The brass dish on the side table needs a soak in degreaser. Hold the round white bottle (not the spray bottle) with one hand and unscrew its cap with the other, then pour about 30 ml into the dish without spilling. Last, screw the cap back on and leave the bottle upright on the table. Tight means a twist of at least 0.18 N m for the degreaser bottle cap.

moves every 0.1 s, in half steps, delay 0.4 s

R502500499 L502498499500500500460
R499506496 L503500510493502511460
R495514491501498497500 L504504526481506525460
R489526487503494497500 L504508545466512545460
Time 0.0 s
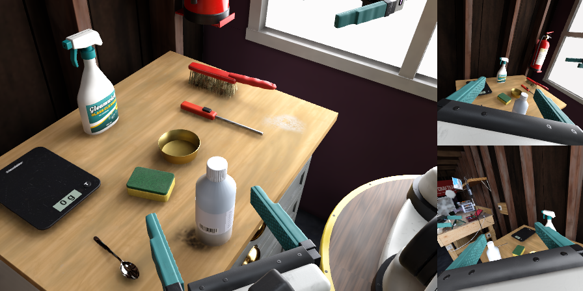C541 R550576438408515464463496593110e651528393 L500588324463517591593501538110e579529314

R482538483503494497500 L505510561451520562472
R477544480503494495500 L505512568445526570500
R475544481503492495500 L506512565445530570500
R473542481504492494500 L505514561445534570500
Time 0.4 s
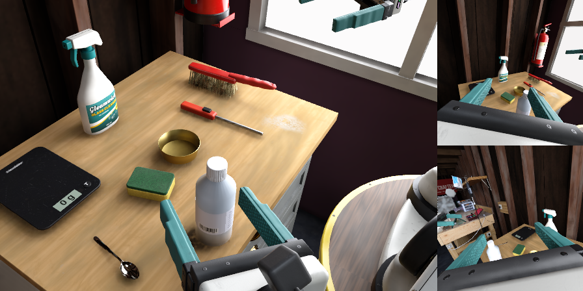C541 R549578437409516463462495592110e651528394 L501588328463521590593518534072e581529316

R473542481504492492500 L507514559445538570500
R474542479504492492500 L505514555446542568500
R474542479504492494500 L505514553447546563500e533500519
R474542479504492494500 L506514551448550561500
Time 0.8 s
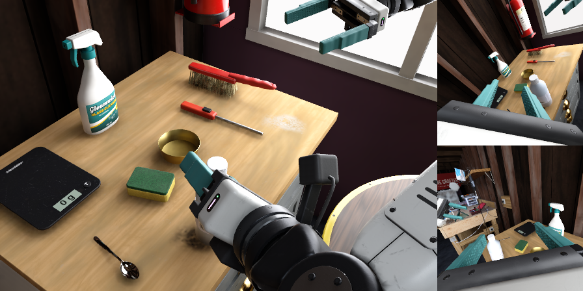C541 R543588433411520458456495590110e648527400 L501591343466539585571570497055e592527323

R474542479503492495500 L507514546448554561500
R476542476503494495500 L505516542450558558500
R477542476504494494500 L505516541453560555500
R479542473504492494500 L504516539454564553500
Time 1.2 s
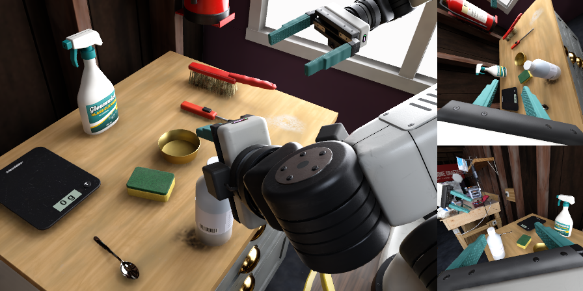C541 R536598428415526453450494587110e644527408 L502595356469556577520583448055e601527327

R481542473504492492500 L505516536453568549500
R482544470504492492500 L506518532454570546500e489498497
R482542470504492494500 L505518530457572543500e485498499
R484542470504492494500 L505516528458574539500
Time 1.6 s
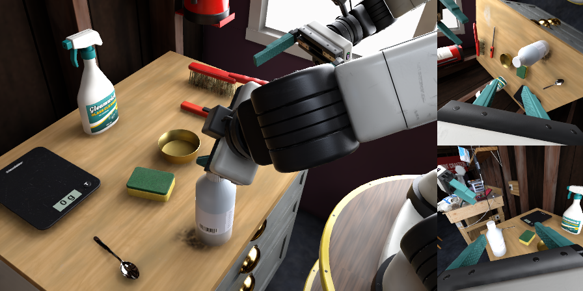C541 R531607423419531449445494583110e638528416 L502599365474571566458553426055e605527327

R485542467504492492500 L506518525459578536500
R487542466504492492500 L505518522462580533500
R489542466506490494500 L506518519463582529500
R491542465506490494500 L505518515464584524500
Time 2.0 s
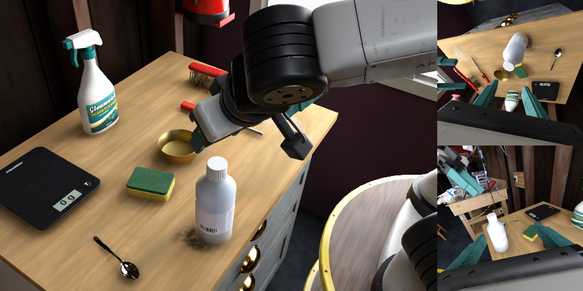C541 R526617417424536445440495580110e632529423 L503603373479583552412507453055e603527326

R490540463504490492500 L504520513465586522500
R490540463506490492500 L505520509466586517500
R488540464506488492500 L507518508469588514500
R486540464505488490500 L506520504471590509500
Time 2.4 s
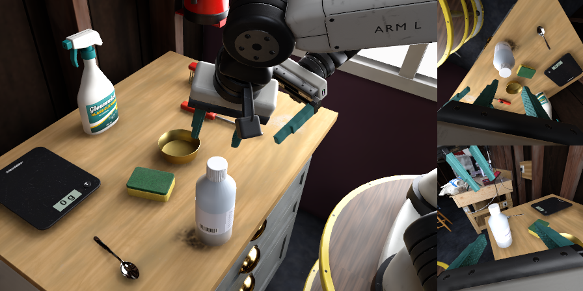C541 R523627410431542441434495575110e625531429 L504607378486592536404479516055e596527324

R483538466507488489500 L503520503470590505500
R483534468506488492500 L503518501476582504500
R487528473506488492500 L504516499481570500500
R491520478504492492500 L505512496485554499500
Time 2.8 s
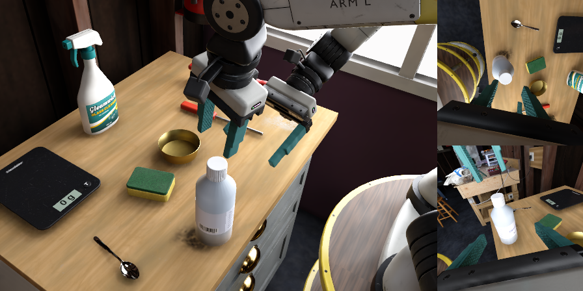C541 R520636402439548437427497569110e617534433 L504612380493598519440480577055e585527324

R493512484503494495500 L505508496489540497500
R497508490503496497500 L503504497493524498500
R499502496
hold
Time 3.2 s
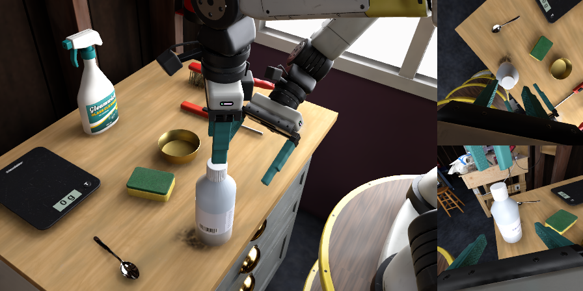C541 R516643395448555435421499562110e608538436 L504616380499600504494496600055e575528326

hold
hold
hold
hold
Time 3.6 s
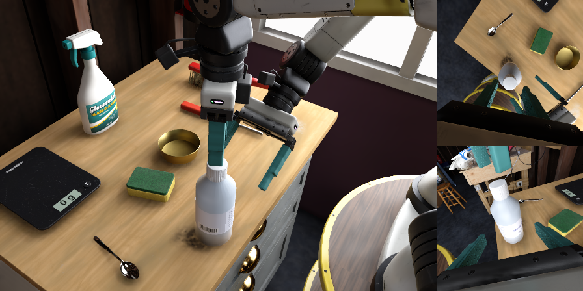C541 R515645393451557434420500560110e605539437 L505617380500600500509500600055e572529327

R504498499 L504498499
hold
R504498499 L504498499
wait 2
R494508489 L501506497
R486518477 L501516497
R476528464 L501526497
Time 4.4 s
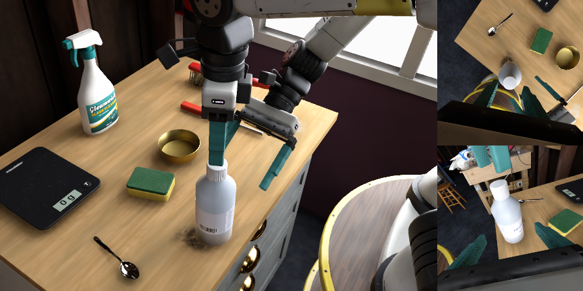C541 R515645393451557434420500560110e605539436 L505617380500600500509500600055e572529327

R469536455 L504532499
R467540452 L502534499
R468540454e445538518 L502534499
R472534459 L502530499
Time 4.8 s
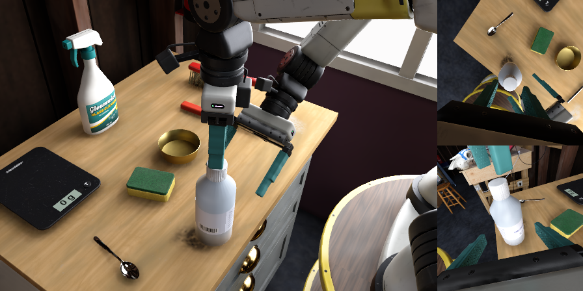C541 R513648390451557434420500560110e603540437 L505619380500600500509500600055e572529327

R477526468 L504524499
R484520476 L504516499
R490514482 L502512499
R497506490
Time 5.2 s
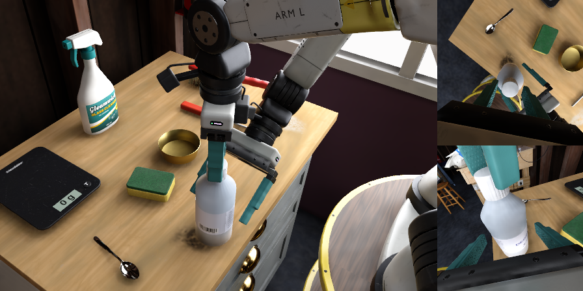C541 R505657380451557434420500560110e591547440 L505627380500600500509500600055e569529327

hold
hold
hold
R502498499500500500460 L502498499500502500460
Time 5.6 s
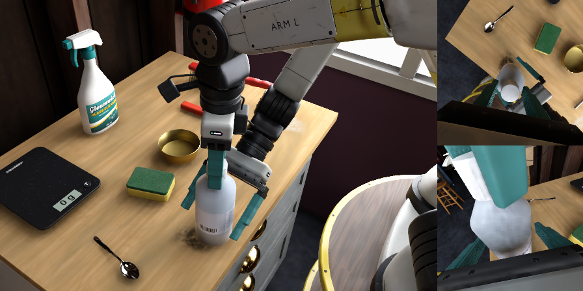C541 R501661375451557434420500560110e584552441 L505631380500600500509500600055e568530327

R502500499500500500460 L504498499500502500460
R502500499500500500460 L504500499500500500460
hold
L502498499500500500464
R502498499501500502460
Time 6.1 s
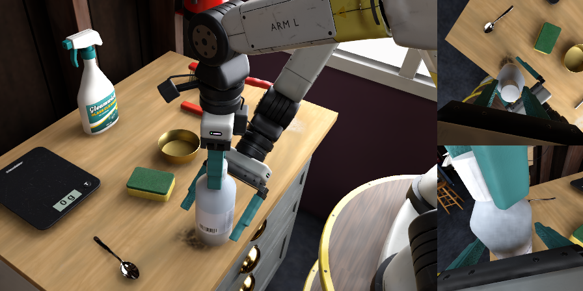C541 R501661375451557434420500560110e584552441 L505631380500600500510500600055e568530327

R502498499500500500460
R504498499500500500490
R504498499501500502490 L502498499500496500500
R504498499501500502490 L502498499501476502500
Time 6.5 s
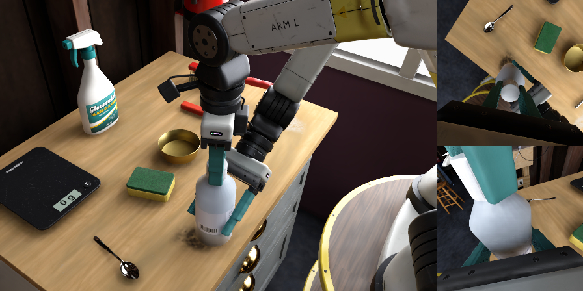C541 R501661375451557434420500560071e584552441 L505631380500600500510500600035e568530327

L501498502501448502500
R502498499 L501498502500418500500
L500498500500394500500
L500498500501384502500
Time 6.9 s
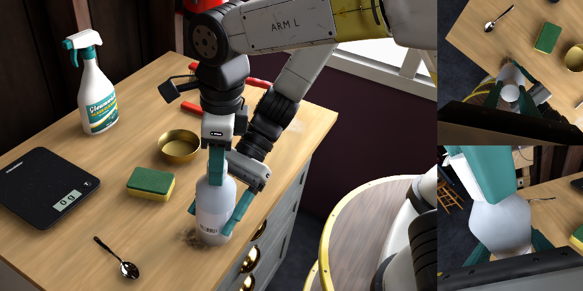C541 R501661375451557434420500560071e583552441 L505631379500600500503500600035e568530327

L500498500501384502500
L500498500500386500500
L500498500500386500500
L502498499501384502500
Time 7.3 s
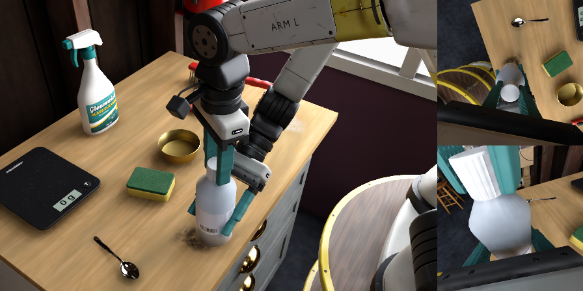C541 R501661375451557434420500560071e583552441 L505631380500600500436500576035e568529328

L503498501501384502500
L502498499500386500500
L502498499500386500500
L502498499500386500500
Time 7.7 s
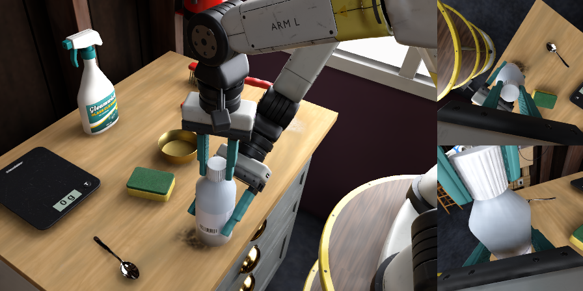C541 R501661375451557434420500560071e583552441 L505631380500600500401500511035e568529328

L503498501500386500500
R502498499500500500500 L502498499500386500500
L502498499500386500500
L502498499500386500500
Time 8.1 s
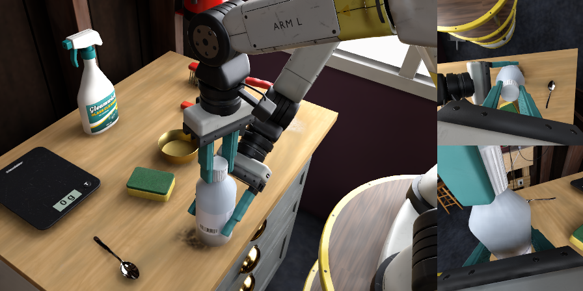C541 R501661375451557434420500560071e584552441 L505630380500600500428500430035e569529328

L503498501500386500500
L503498501500386500500
L503498501500386500500
L502498499500386500500
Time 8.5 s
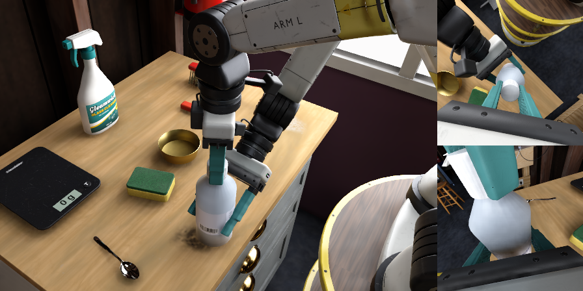C541 R501661375451557434420500560071e584552441 L505630379500600500507500400035e569529329

L502498499500386500500
L503498501501386502500
L503498501501392502500
L503496501502412499500
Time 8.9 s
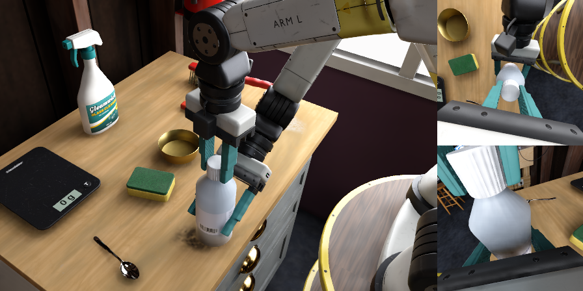C541 R501661375451557434420501560071e583552441 L505630380500600499581500442035e569529329

L502492499502436499500
L502486499500466500500
L504484499
L502488499501498502500
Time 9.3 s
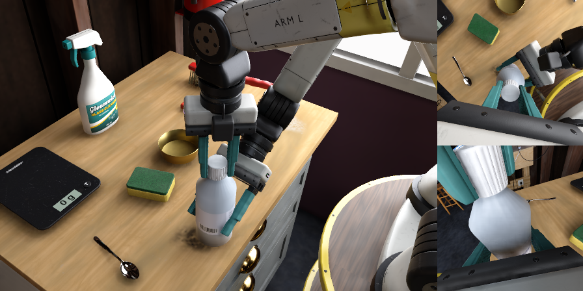C541 R501661375451557434420501560071e583552441 L505630380500600500598500520035e570529329

hold
L503498501500500500500
hold
L502496499
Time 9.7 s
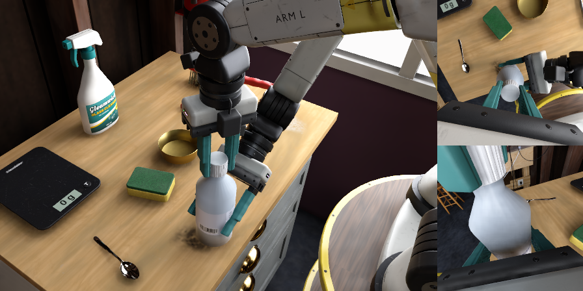C541 R501661375451557434420500560071e584552441 L505627380500600500591500541035e570529329

L500476500
L494454502
L466446513
L438448522
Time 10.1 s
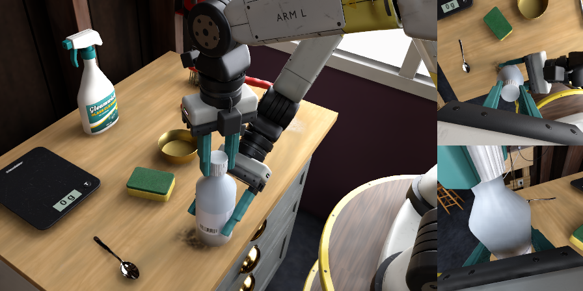C541 R501661375451557434420501560071e584552441 L505627380500600500591500542035e571529329

L415470530
L406492535
L402506536
L404514535
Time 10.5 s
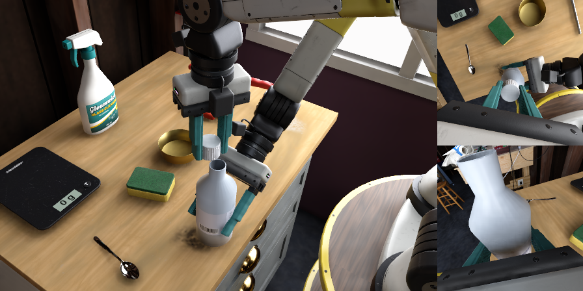C541 R501661375451557434420500560071e583552441 L499618382500600500591500542035e570529329

R502488499 L406522533
R502480499 L409526532
R504474499 L423532527
R504470501 L442534521
